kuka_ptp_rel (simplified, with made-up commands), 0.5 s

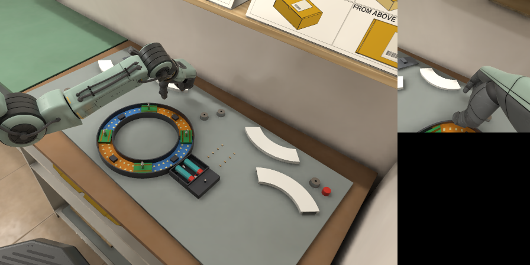R joints 47 30 77 25 -71 -14, 626 -422 852, 18 19 -96, 87 -49 7, 38, tips 19 17 149, 19 95 150, 8 52 90, -13 49 79. Torso joints 615. Base. Camera -176 -660 1510, 68 12 -72, 22 -97 5

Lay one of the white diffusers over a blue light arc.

PTP_REL {A1 -8.55, A2 9.77, A3 -19.28, A4 0.99, A5 7.65, A6 6.30}
GRIP(38.2)
